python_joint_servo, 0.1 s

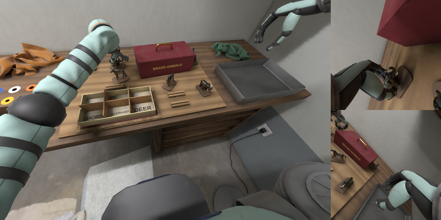R joints 76 116 -37 110 129 -86 50, 469 -410 247, 0 0 -100, 100 0 0, 32, tips 13 17 104, 18 62 105, 4 62 105. L joints 88 20 -38 52 48 -86 40, 759 85 50, 17 34 -93, -95 30 -7, 33, tips 12 -16 104, 18 -62 106, 3 -62 105. Torso joints 152. Base. Camera 200 -22 398, 52 -18 -84, -24 -97 6
right.servo_j([1.325, 2.026, -0.643, 1.918, 2.252, -1.498, 0.881])
right.gripper.move(0.032)
right.move_thumb(0.013, 0.017, 0.104)
right.move_index(0.018, 0.062, 0.105)
right.move_middle(0.004, 0.062, 0.105)
left.servo_j([1.539, 0.342, -0.655, 0.902, 0.837, -1.507, 0.706])
left.gripper.move(0.033)
left.move_thumb(0.012, -0.016, 0.104)
left.move_index(0.018, -0.062, 0.106)
left.move_middle(0.003, -0.062, 0.105)
torso.move(0.152)
base.move(0.000, 0.000, 0.000)

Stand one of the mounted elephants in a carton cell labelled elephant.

left.gripper.move(0.024)
left.move_thumb(0.012, -0.021, 0.104)
left.move_index(0.018, -0.056, 0.106)
left.move_middle(0.003, -0.057, 0.105)
